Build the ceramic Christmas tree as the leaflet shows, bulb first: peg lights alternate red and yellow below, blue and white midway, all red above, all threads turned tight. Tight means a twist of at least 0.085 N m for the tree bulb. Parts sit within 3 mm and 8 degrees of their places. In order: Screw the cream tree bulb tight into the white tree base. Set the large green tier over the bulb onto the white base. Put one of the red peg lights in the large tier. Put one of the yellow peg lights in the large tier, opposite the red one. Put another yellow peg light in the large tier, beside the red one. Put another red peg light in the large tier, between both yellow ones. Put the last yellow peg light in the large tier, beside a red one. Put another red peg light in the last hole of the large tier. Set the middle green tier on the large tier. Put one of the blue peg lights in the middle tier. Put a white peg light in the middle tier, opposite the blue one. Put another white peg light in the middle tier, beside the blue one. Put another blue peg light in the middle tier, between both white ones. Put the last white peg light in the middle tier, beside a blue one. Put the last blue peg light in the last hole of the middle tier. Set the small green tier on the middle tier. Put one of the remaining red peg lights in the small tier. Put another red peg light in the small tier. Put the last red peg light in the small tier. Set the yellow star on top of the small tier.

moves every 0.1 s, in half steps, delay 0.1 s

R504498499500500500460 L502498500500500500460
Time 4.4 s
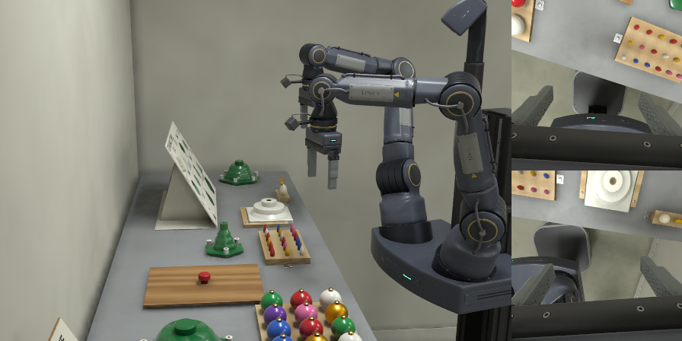C515 R541593733500600500468500595110e612552762 L539605631500600500468500595110e614548612

R501502504500496500460 L502502488500500502460
R498508511500490500460 L499506470499498504460
R493518521500482500500 L497512446497494507460
R489526532500474502460 L493518424497492509469
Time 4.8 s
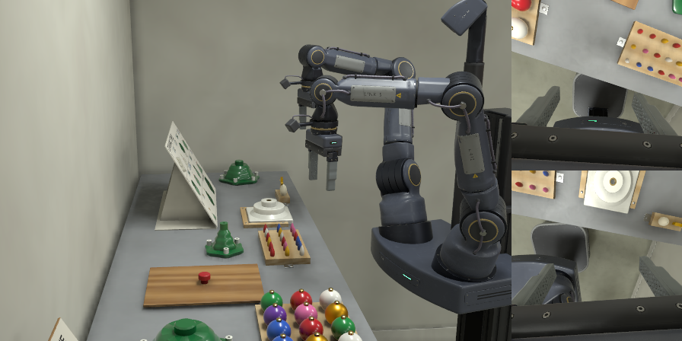C515 R540596736500600500461500592093e612552762 L538607624497600499466500594078e616548610

R488528535500468502460 L491522410497492509500
R486532539500464500464 L491524400496490511500
R485534541500464500500 L491524400494490511500
R485532541500466502500 L491524400494490511500
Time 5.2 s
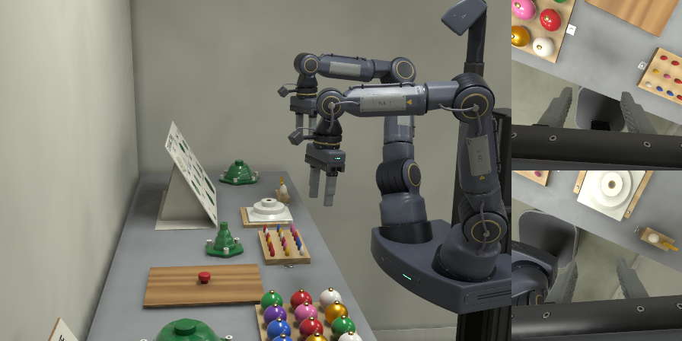C515 R536603745500600499439501579042e612552761 L535612604490599496460500591062e619549605

R485532541502466502500 L491524398496490511500
R484532539502466500500 L491524400496492511500
R485534541500464500500 L489524400494492511500
R485532541500466502500 L490524402493490509500
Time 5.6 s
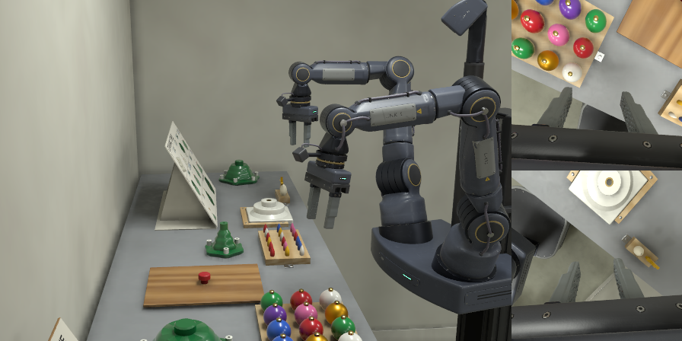C515 R532611754500600500420500560042e610551760 L532618581483598491454500589062e619550600

R485532541500466502500 L491524400493490509500
R484532539500464500500 L491524398494490511500
R484532537500466500500 L492524402494490511500
R484532539500466502500 L492524402494490511500
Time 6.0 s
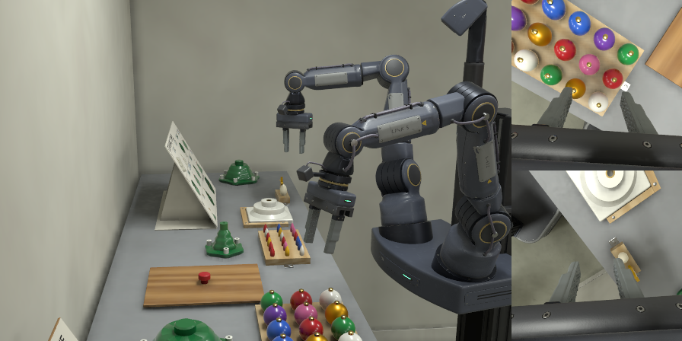C515 R528618763501600500407501537042e606549755 L529624559477596486447500585062e615553595

R485532541500464502500 L492524402493492509500
R485532541500464500500 L492522402491492510500
R485534541502466500500 L491522400491490510500
R483532541502466502500 L492522404493490509500
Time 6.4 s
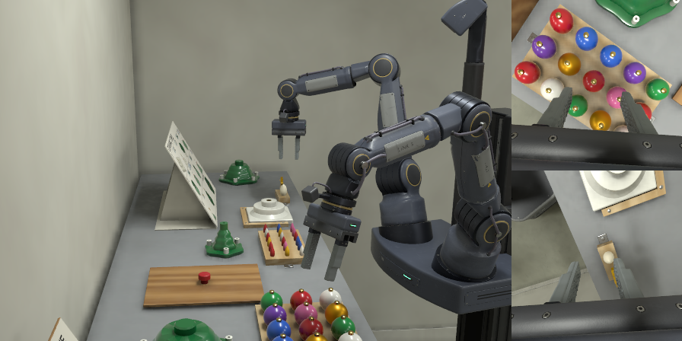C515 R525626772501600500401501511042e596547748 L527629537471593479441500581062e609558589

R482532539500464502500 L493518422495492509500
R485534541500464502500 L494512442495494507500
R485532541500466502500 L498506466
R486530539500468500500e445514485
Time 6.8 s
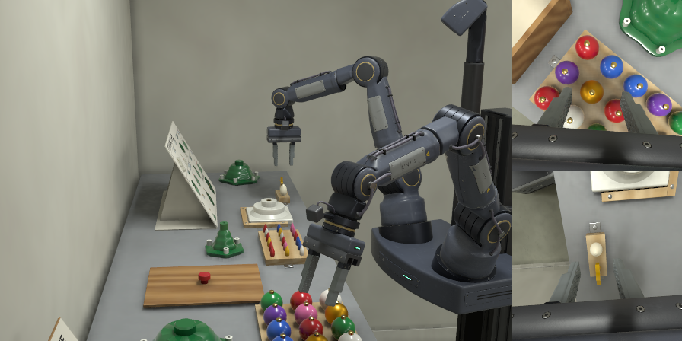C515 R521633781500600500401500484042e584549743 L525633524468592475438500578062e606563584

R487526533500472500500e452514490 L502500500
R492520524500478500500e467512497
R496510515500488502500e482508501
R499502506500496502500
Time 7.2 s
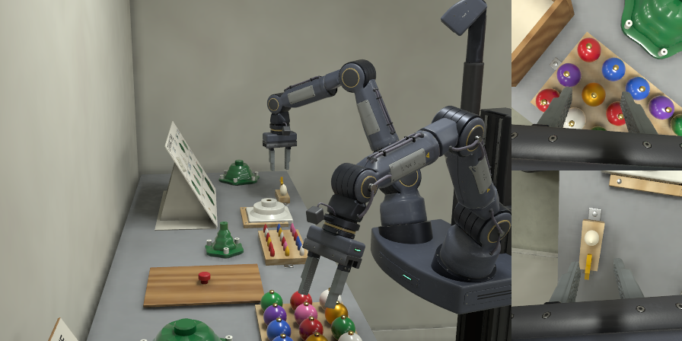C515 R518638786500600500405500468042e577551742 L525633524468591475438500578062e606563584

R502500502
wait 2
R502498500
hold
R504496499 L504496501
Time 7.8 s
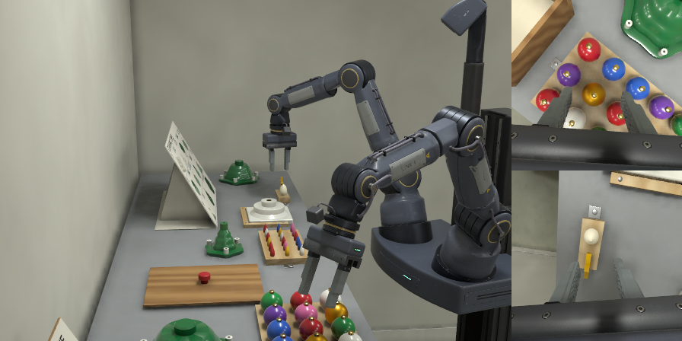C515 R518638786500600500405500468042e577551742 L525633524468591475438500578062e606563584

hold
R502496500
hold
hold
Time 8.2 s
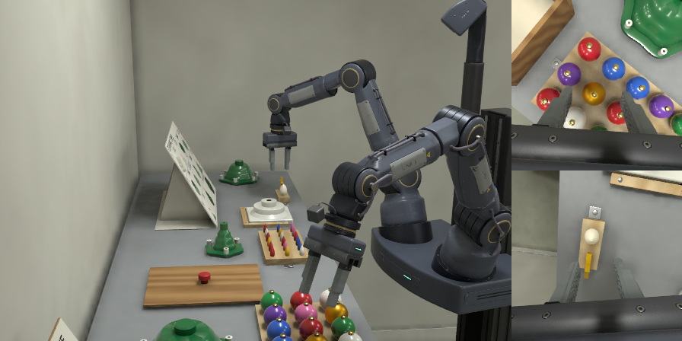C515 R518638786500600500405500468042e577551742 L526632524468591475438500578062e606563584

B501501499
B508506491
B519515479
L497504496500500500500 B530523466
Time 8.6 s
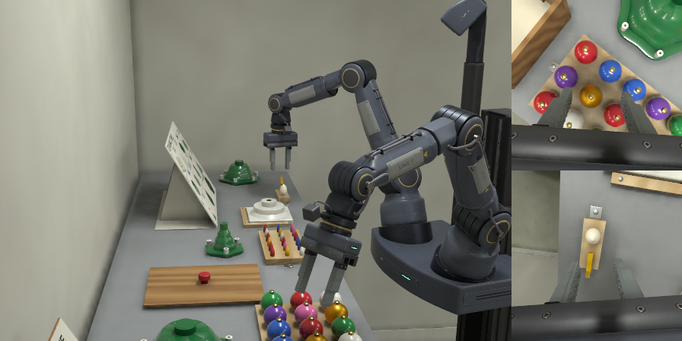C515 R519638786500600500404500471042e576551739 L519632524467591476440500580062e600563581

B539529457
B544532452
B543532452
B539529457
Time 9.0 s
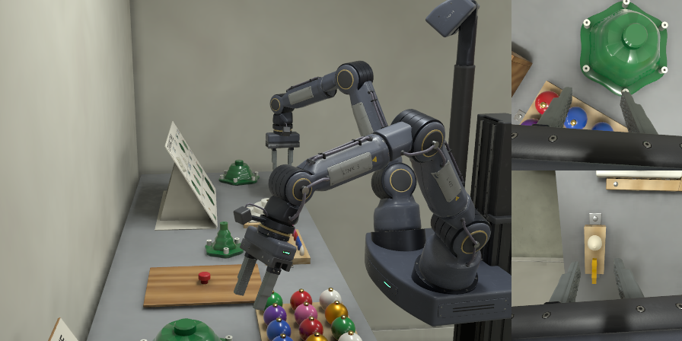C515 R521638782500600500401500486042e572551729 L480633523464591481453500588062e573563569

B530523467
B520515477
B508507490
R505500503
